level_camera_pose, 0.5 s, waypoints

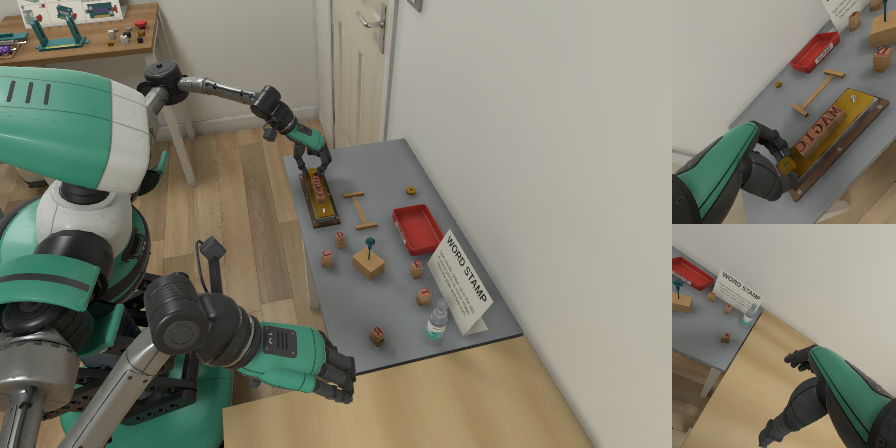R -54 539 242, 0 100 0, 100 0 10, 96, tips 15 -12 123, 21 106 124, 4 106 125, -13 107 122, -28 104 102. L -74 723 904, -1 100 -1, -100 -1 1, 22, tips 17 -29 124, 23 -66 125, 5 -66 125, -10 -41 60, -21 -40 54. Camera 765, -1 72 69, 100 1 0
R486635310500600500600500510096t500500500i500500500m500500500r500500500l500500500 L481681476499600499400499501022t500500500i500500500m500500500r500500500l500500500

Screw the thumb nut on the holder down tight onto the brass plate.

R487635310500600500600500510096 L482681476500600500448500414020t500498499
